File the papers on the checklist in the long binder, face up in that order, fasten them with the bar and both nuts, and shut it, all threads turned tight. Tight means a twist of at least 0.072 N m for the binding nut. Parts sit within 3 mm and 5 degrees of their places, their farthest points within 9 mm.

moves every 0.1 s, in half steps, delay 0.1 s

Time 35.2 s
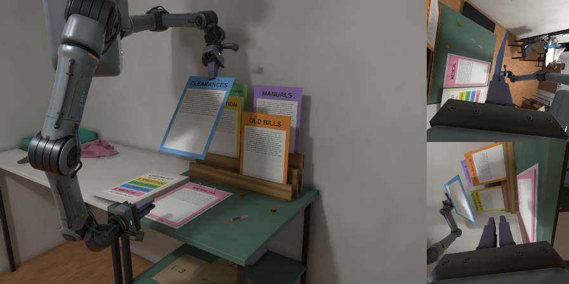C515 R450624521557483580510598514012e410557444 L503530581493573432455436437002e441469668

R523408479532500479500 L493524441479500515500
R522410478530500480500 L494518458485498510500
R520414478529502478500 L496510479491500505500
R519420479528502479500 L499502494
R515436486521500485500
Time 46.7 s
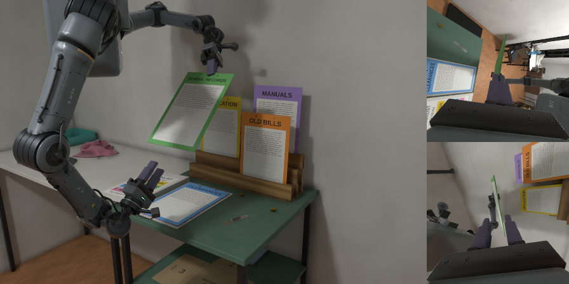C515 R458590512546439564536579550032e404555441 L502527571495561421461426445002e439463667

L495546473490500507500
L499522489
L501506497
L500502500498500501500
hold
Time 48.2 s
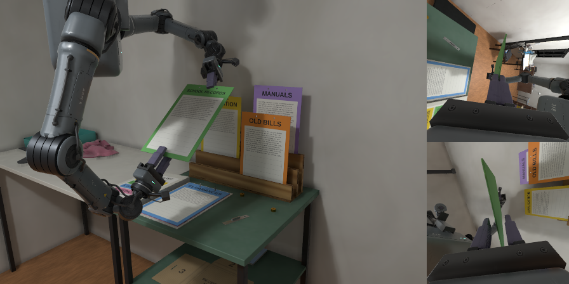C515 R465581522546437563537578551032e413556437 L501535566492556417464421450002e445470666

R500502500501500502468
hold
hold
hold
hold
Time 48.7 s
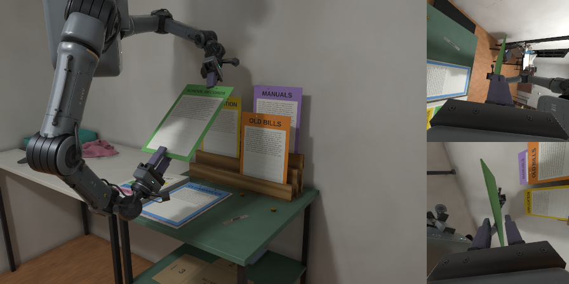C515 R465581522547437562537578551026e413556437 L501535566492556417464421450002e445470666

hold
hold
hold
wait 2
L500500500498500501522
hold
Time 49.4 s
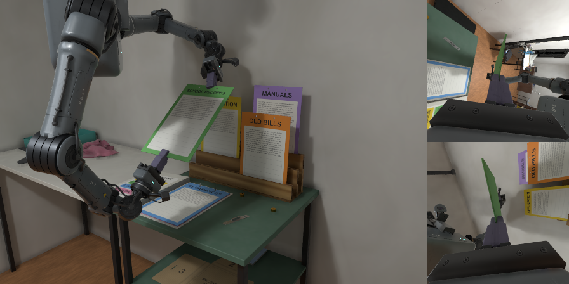C515 R465581522547438562537578551002e413556437 L501535566492556417464421450002e445470666

hold
R500498500
hold
hold
L500494509
L502482526
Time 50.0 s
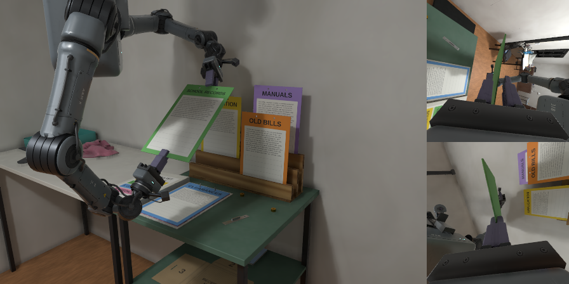C515 R465581522547438563536578551002e413556436 L501535566492555417464421451024e445470666

R497506504498500501500 L507482550506500495500
R495520507493500504500 L512490572515500490500
R493536513485500510500 L513502583521500485500e470466506
R488552517477498516500 L517512586529500481500
R483562520473498518500 L517518586530500480500
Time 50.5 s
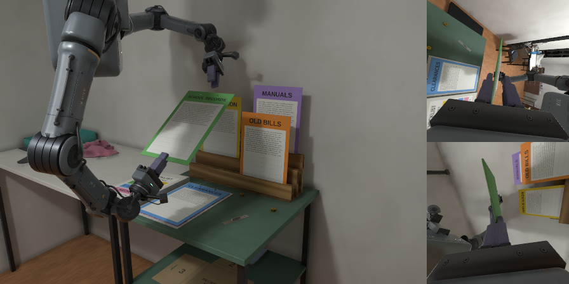C515 R464586523550444566533583545002e415555435 L504533581497564423459429443024e437465669

R482568522473500518500 L517520586529500478500e473496509
R482570522472500521500 L517518586529500478500e475502508
R482568522472500521500 L517518586530500480500
R483570520471498519500 L518520585530500480500
R481576521471498519500 L519522587529500478500e479510506
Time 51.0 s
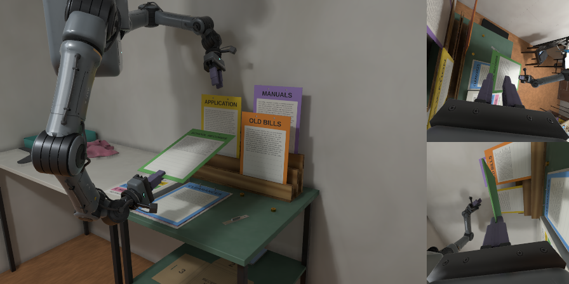C515 R459605529558476578514597520002e418555432 L508538605511582443447457427024e430462671

R481584521475500517500 L517526583530500480500e478514509
R480592522479500515500 L517528581529500481500
R482582518484500513500 L516524571525500483500
R488562513490500507500 L510520551518500486500e482522509
R494538505496500504500 L506512529510498493500
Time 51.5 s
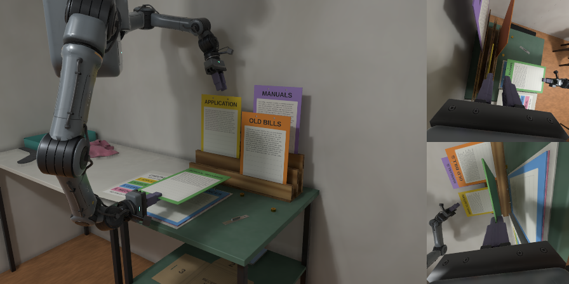C515 R454628535559504581498600497002e417558439 L513544628528590467441488420024e424465673

R497514504 L502506513505498497500
hold
hold
hold
hold
